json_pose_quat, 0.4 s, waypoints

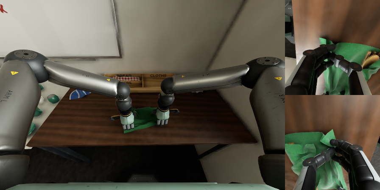R 454 -118 32, -1 0 -100, -100 -7 1, 0, tips 0 -3 142, 23 3 144, 0 13 147, -23 4 144. L 426 89 30, 0 0 -100, 99 17 0, 0, tips 0 1 141, 23 -2 143, 0 -11 147, -23 -2 144. Base. Head 0 46. Camera 136 0 615, 69 0 -72, 0 -100 0
{"right": {"position": [0.454, -0.118, 0.032], "rotation": [0.003, 0.731, -0.682, -0.003], "gripper": 0.000, "thumb": [0.000, -0.003, 0.142], "index": [0.023, 0.003, 0.144], "middle": [0.000, 0.013, 0.147], "ring": [-0.023, 0.004, 0.144]}, "left": {"position": [0.426, 0.089, 0.030], "rotation": [0.000, 0.645, 0.764, 0.000], "gripper": 0.000, "thumb": [0.000, 0.001, 0.141], "index": [0.023, -0.002, 0.143], "middle": [0.000, -0.011, 0.147], "ring": [-0.023, -0.002, 0.144]}, "base": [0.000, 0.000, 0.000], "head": [0.000, 0.799]}

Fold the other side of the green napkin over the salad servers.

{"right": {"position": [0.461, -0.116, 0.046], "thumb": [0.000, 0.005, 0.137], "index": [0.023, 0.002, 0.144], "middle": [0.000, 0.002, 0.143], "ring": [-0.023, 0.003, 0.144]}, "left": {"position": [0.433, 0.090, 0.045], "thumb": [0.000, -0.005, 0.138], "index": [0.023, 0.000, 0.143], "middle": [0.000, 0.001, 0.143], "ring": [-0.023, -0.001, 0.144]}}
